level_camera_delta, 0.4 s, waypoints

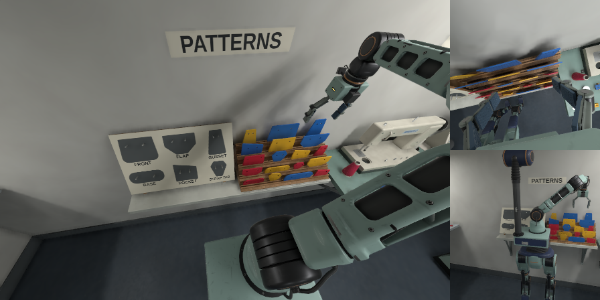R 413 392 538, -4 98 19, 98 0 18, 125. Base. Head -10 48. Camera 771, 0 74 67, 100 0 0

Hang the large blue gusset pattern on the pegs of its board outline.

R587498488547501509455 B500500500
